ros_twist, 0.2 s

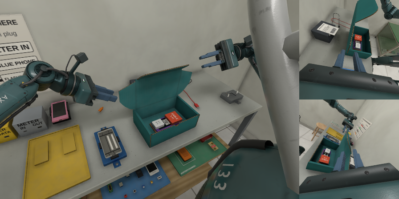R 507 -228 262, 12 97 -20, 65 8 76, 24. L 509 141 183, 11 -82 -57, -99 -13 -1, 26. Base. Camera 79 184 499, 72 -31 -62, -37 -93 4

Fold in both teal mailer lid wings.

right_twist: {linear: {x: 0.040, y: -0.087, z: -0.055}, angular: {x: -0.30, y: 0.70, z: -0.11}}
right_gripper: {position: 0.024}
left_twist: {linear: {x: 0.000, y: 0.000, z: 0.000}, angular: {x: 0.00, y: 0.00, z: 0.00}}
left_gripper: {position: 0.026}
cmd_vel: {linear: {x: 0.000, y: 0.000}, angular: {z: 0.00}}
